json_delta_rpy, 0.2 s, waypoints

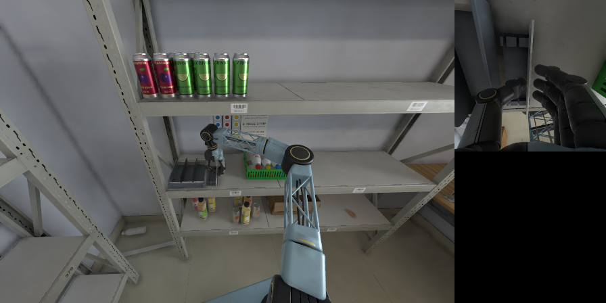R 789 39 979, -2 -10 -99, -23 -97 10, 12, tips 0 -19 176, 30 16 178, 0 16 178, -30 16 178. Base. Head -15 34. Camera 25 179 1651, 80 -22 -56, -27 -96 0

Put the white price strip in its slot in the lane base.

{"arm": {"position": {"x": 0.1, "y": 0.6, "z": -0.1}, "rotation": {"roll": 0.1, "pitch": 0.0, "yaw": 0.0}, "grip": 0.06, "thumb": {"thumb_x": 0.0, "thumb_y": 2.5, "thumb_z": 0.0}, "index": {"index_x": 0.0, "index_y": -3.5, "index_z": 0.0}, "middle": {"middle_x": 0.0, "middle_y": -2.5, "middle_z": 0.0}, "ring": {"ring_x": 0.0, "ring_y": -2.5, "ring_z": 0.0}}}
